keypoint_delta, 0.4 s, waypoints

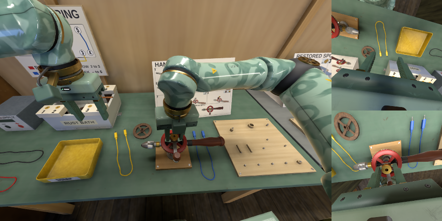R 28 328 215, 0 100 0, 99 0 12, 34. L -213 243 229, 0 100 -1, -100 0 -5, 60. Base. Head -12 44. Camera 476, 0 70 72, 100 0 0

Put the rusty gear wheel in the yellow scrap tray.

R500499501529500458471501540 L500500500 B500500500 E501500
